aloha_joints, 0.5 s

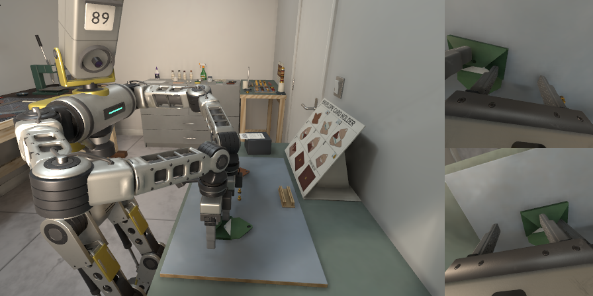R joints 87 45 -93 96 -92 85 -134, 466 -206 45, -1 0 -100, -10 99 0, 80. L joints 93 -6 -108 61 -78 75 -109, 480 -74 29, 0 -1 -100, -10 99 -1, 80. Torso joints 420. Base. Camera 581 -729 494, -16 91 -38, 98 17 0
[1.628, -0.101, -1.888, 1.069, -1.358, 1.308, -1.904, 0.73, 1.516, 0.786, -1.631, 1.682, -1.613, 1.480, -2.347, 0.73, 0.420, 0.000, 0.000, 0.000]

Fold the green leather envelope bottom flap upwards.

[1.621, -0.111, -1.893, 1.051, -1.359, 1.313, -1.911, 0.73, 1.486, 0.763, -1.641, 1.633, -1.637, 1.448, -2.368, 0.73, 0.420, 0.000, 0.000, 0.000]
